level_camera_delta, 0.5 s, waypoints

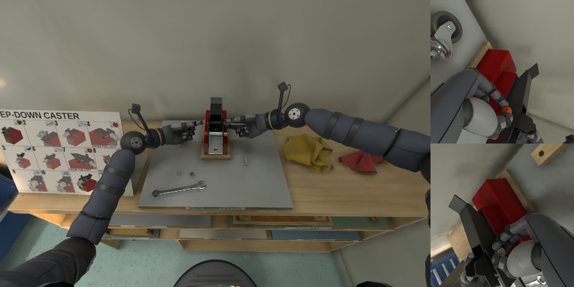R 46 427 456, -100 3 -1, 2 86 51, 5, tips 15 36 124, 24 55 125, 6 58 125, -10 43 56, -22 41 51. L -58 431 456, 97 -18 17, -1 -71 -71, 3, tips 15 -33 124, 16 -56 125, 7 -45 63, -10 -43 56, -22 -42 51. Base. Head 0 50. Camera 606, 0 77 64, 100 0 0

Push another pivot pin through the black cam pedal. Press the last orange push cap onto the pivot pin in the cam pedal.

R498500499500500500495t500511497i499496499m500492497r500499500l501499501 L500500500500500500497t504482494i503516494m500500500r500500500l500500501 B500500500 E499500
